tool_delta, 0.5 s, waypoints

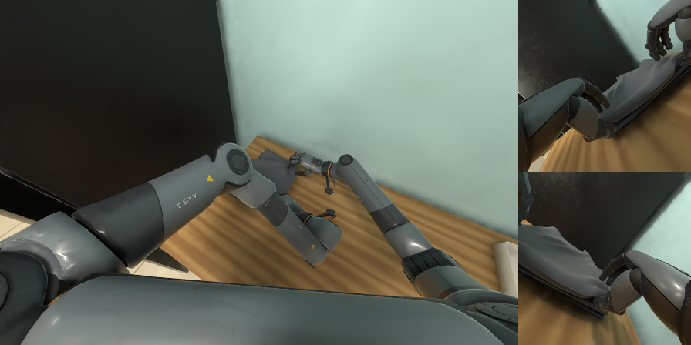R 157 625 471, -46 83 32, -69 -56 47, 33, tips 17 22 123, 26 71 125, 6 71 125, -15 71 121. L 71 622 294, -36 86 36, 61 51 -60, 32, tips 17 -22 124, 26 -71 125, 6 -71 124, -15 -71 121. Base. Head 4 54. Camera 1493, 0 81 59, 100 0 0

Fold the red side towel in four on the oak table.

R498478475501500500499t500500500i500501500m500500500r500502500 L503507483490505510501t500500500i500498499m500500501r500500500 B500500500
